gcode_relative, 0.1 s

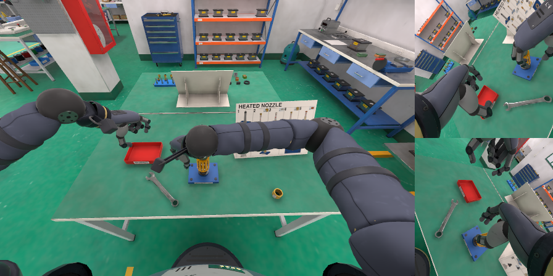R 414 89 249, 1 1 -100, 80 60 1, 34, tips 15 22 125, 24 71 126, 6 71 126, -10 40 67, -22 40 59. L 466 239 309, 0 0 -100, -87 49 0, 38, tips 15 -10 114, 15 -83 115, 7 -44 74, -10 -40 66, -21 -39 60. Base. Head 0 48. Camera 129 0 685, 67 0 -74, 0 -100 0

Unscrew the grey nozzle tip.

T1 G91 G1 X3.7 Y-2.5 Z0.1 A-0.1 B0.0 C-4.0 S34.5
T2 G91 G1 X0.0 Y0.0 Z0.0 A0.0 B0.0 C0.0 S38.4
